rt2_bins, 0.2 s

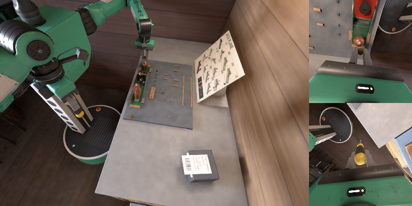R 376 -255 335, 0 1 -100, 94 -35 -1, 28. L 398 345 105, -1 -1 -100, -99 -14 1, 17. Base. Camera 694 -435 716, -15 57 -81, 95 31 4

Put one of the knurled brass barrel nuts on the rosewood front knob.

0 128 128 128 128 128 128 255 133 120 129 128 129 127 255 128 128 128
